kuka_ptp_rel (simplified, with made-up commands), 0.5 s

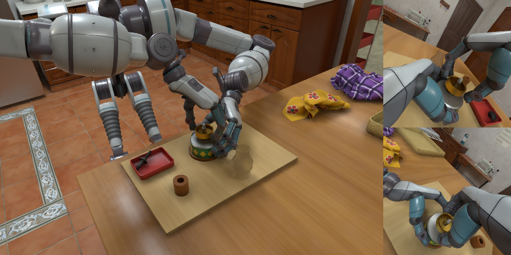R joints 146 23 -107 115 -111 56 -112, 661 141 917, 0 -1 -100, 82 57 -1, 58, tips 22 19 153, 33 97 155, 9 97 154. L joints 55 67 -32 131 46 -30 94, 658 149 866, 17 -87 -47, -98 -19 -1, 84, tips 22 -7 153, 29 -111 155, 7 -111 154. Torso joints 294. Base. Camera 1278 -120 1388, -77 28 -57, 38 92 -7

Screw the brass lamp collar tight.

R: PTP_REL {A1 0.00, A2 0.01, A3 -0.04, A4 -0.03, A5 0.02, A6 -0.06, A7 -0.03}
R: GRIP(45.5)
R: SET_thumb({thumb_x 0.2, thumb_y 3.7, thumb_z 0.1})
R: SET_index({index_x -0.2, index_y -8.8, index_z 0.0})
R: SET_middle({middle_x 0.0, middle_y -8.5, middle_z -0.1})
L: PTP_REL {A1 0.06, A2 -0.05, A3 -0.05, A4 -0.04, A5 0.02, A6 -0.04, A7 -0.04}
L: GRIP(69.0)
